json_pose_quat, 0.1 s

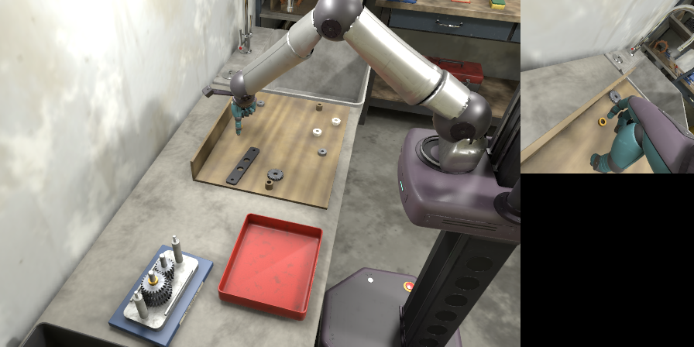R 627 -239 916, 2 1 -100, 22 -98 0, 45, tips 15 5 124, 15 87 123, 7 43 74, -10 40 66, -21 39 60. Base. Camera 357 810 1697, 13 -72 -68, -98 -20 1
{"arm": {"position": [0.627, -0.239, 0.916], "rotation": [0.002, -0.994, -0.112, -0.012], "gripper": 0.045, "thumb": [0.015, 0.005, 0.124], "index": [0.015, 0.087, 0.123], "middle": [0.007, 0.043, 0.074], "ring": [-0.010, 0.040, 0.066], "little": [-0.021, 0.039, 0.060]}, "base": [0.000, 0.000, 0.000]}

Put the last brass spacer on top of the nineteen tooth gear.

{"arm": {"position": [0.630, -0.262, 0.911], "rotation": [0.012, -0.985, -0.166, -0.053], "gripper": 0.030, "thumb": [0.016, 0.016, 0.107], "index": [0.016, 0.076, 0.108], "ring": [-0.010, 0.040, 0.065], "little": [-0.022, 0.039, 0.059]}}
